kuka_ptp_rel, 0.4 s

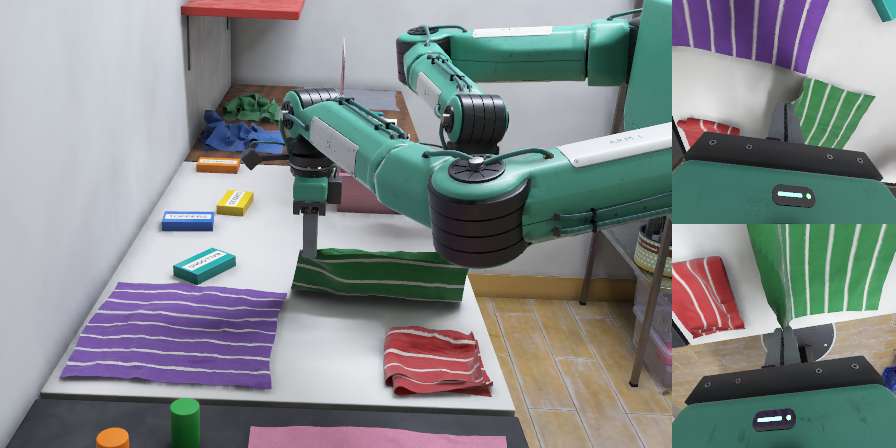R joints 84 19 -94 118 81 -85 100, 416 10 100, 0 3 -100, 0 -100 -3, 2. L joints 77 13 -81 77 76 -95 62, 645 5 97, -1 3 -100, -1 -100 -3, 2. Torso joints 617. Base. Camera 611 1064 570, 0 -93 -38, -100 -1 4

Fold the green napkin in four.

R: PTP_REL {A1 -0.63, A2 8.61, A3 -0.07, A4 5.09, A5 -1.17, A6 3.64, A7 -3.40}
R: GRIP(0.3)
L: PTP_REL {A1 1.03, A2 -7.27, A3 -1.71, A4 -6.53, A5 -1.10, A6 -1.94, A7 1.04}
L: GRIP(0.0)
SET_torso({t1 -1.1})
SET_base({forward 0.0, left 0.0, turn_left 0.04})
